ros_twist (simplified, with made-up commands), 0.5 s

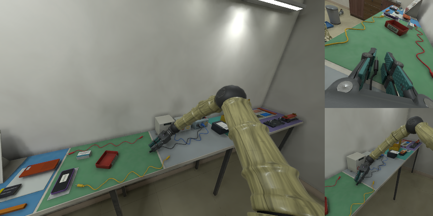R 771 -75 39, -29 84 -45, 94 33 0, 23. Camera 141 -19 638, 90 -18 -40, -20 -98 0

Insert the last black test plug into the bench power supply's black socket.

twist: {linear: {x: 0.000, y: 0.000, z: -0.016}, angular: {x: 0.00, y: 0.00, z: 0.00}}
gripper: {position: 0.023}
